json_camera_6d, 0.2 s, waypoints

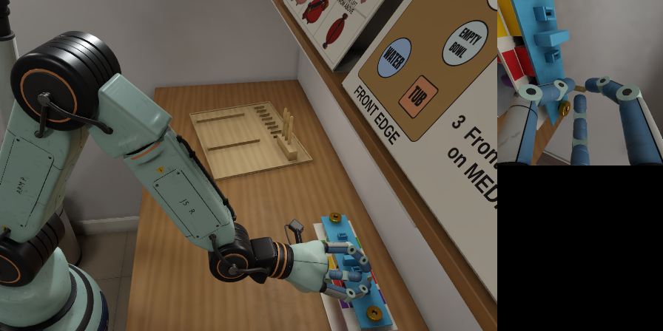R 203 201 706, 93 24 28, 35 -32 -88, 16, tips 0 -16 146, 14 8 146, -14 8 147. Base. Camera 756, 0 -79 -62
{"arm": {"position": [0.203, 0.201, 0.706], "rotation": [0.123, -0.917, 0.381, 0.347, -0.320, -0.882], "gripper": 0.016, "thumb": [0.000, -0.016, 0.146], "index": [0.014, 0.008, 0.146], "middle": [-0.014, 0.008, 0.147]}, "base": [0.000, 0.000, 0.000]}

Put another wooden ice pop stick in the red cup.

{"arm": {"position": [0.176, 0.188, 0.708], "rotation": [0.115, -0.917, 0.381, 0.351, -0.321, -0.879], "gripper": 0.017, "thumb": [0.000, -0.016, 0.147], "index": [0.014, 0.008, 0.146], "middle": [-0.015, 0.009, 0.147]}, "base": [0.000, 0.000, 0.000]}
